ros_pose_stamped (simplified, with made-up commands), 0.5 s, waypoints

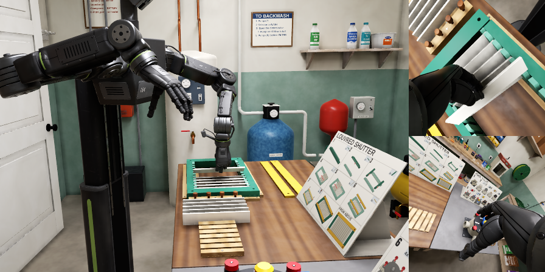R 401 -440 413, 0 0 -100, 100 0 0, 81, tips 13 -10 103, 18 89 104, 3 90 105, -11 90 102, -24 88 86. L 323 200 79, -26 61 -74, -28 69 67, 0, tips 13 -33 104, 20 -45 105, 6 -45 106, -8 -36 47, -18 -35 43. Base. Camera 747 -1185 539, -32 92 -21, 94 33 -2
right_pose: {position: {x: 0.4006, y: -0.4402, z: 0.4130}, orientation: {x: -0.707, y: -0.707, z: 0.001, w: 0.001}}
right_gripper: {position: 0.0806}
right_thumb: {thumb_x: 0.0126, thumb_y: -0.0104, thumb_z: 0.1033}
right_index: {index_x: 0.0177, index_y: 0.0890, index_z: 0.1043}
right_middle: {middle_x: 0.0033, middle_y: 0.0896, middle_z: 0.1053}
right_ring: {ring_x: -0.0105, ring_y: 0.0899, ring_z: 0.1022}
right_little: {little_x: -0.0237, little_y: 0.0878, little_z: 0.0858}
left_pose: {position: {x: 0.3232, y: 0.2002, z: 0.0788}, orientation: {x: 0.179, y: -0.917, z: -0.350, w: 0.073}}
left_gripper: {position: 0.0000}
left_thumb: {thumb_x: 0.0129, thumb_y: -0.0329, thumb_z: 0.1037}
left_index: {index_x: 0.0196, index_y: -0.0450, index_z: 0.1050}
left_middle: {middle_x: 0.0058, middle_y: -0.0447, middle_z: 0.1055}
left_ring: {ring_x: -0.0081, ring_y: -0.0358, ring_z: 0.0471}
left_little: {little_x: -0.0183, little_y: -0.0346, little_z: 0.0430}
base: {forward: 0.0000, left: 0.0000, turn_left: 0.000}

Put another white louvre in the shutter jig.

right_pose: {position: {x: 0.4005, y: -0.4401, z: 0.4131}, orientation: {x: -0.707, y: -0.707, z: 0.001, w: 0.001}}
left_pose: {position: {x: 0.3172, y: 0.2112, z: 0.0677}, orientation: {x: 0.178, y: -0.919, z: -0.341, w: 0.086}}
left_thumb: {thumb_x: 0.0181, thumb_y: -0.0699, thumb_z: 0.0796}
left_index: {index_x: 0.0152, index_y: -0.0261, index_z: 0.0944}
left_middle: {middle_x: 0.0028, middle_y: -0.0235, middle_z: 0.0914}
left_ring: {ring_x: -0.0082, ring_y: -0.0355, ring_z: 0.0472}
left_little: {little_x: -0.0180, little_y: -0.0347, little_z: 0.0430}
base: {forward: 0.0001, left: 0.0000, turn_left: 0.000}
